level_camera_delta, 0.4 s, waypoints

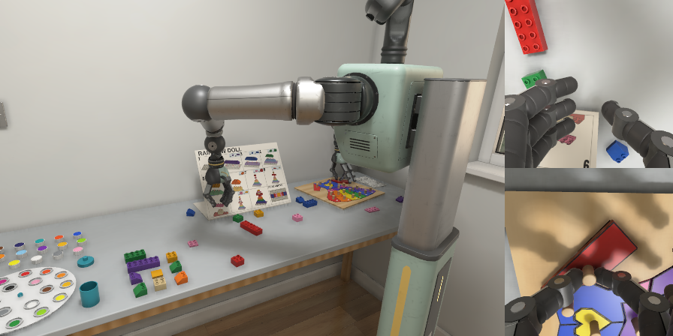R 496 568 1674, 5 100 -5, 67 -7 -74, 8, tips 0 -13 145, 23 83 143, 0 12 146, -23 82 143. L -116 498 1140, 6 100 3, -87 7 -48, 24, tips 0 22 145, 23 -20 146, 0 -20 147, -23 -20 147. Base. Camera 608, 1 30 95, 100 -3 0

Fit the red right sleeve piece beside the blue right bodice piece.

R500496500500500500492t500505498i500500500m500491497r500500500 L500500500500502500501t500500500i500500500m500500500r500501500 B500500500
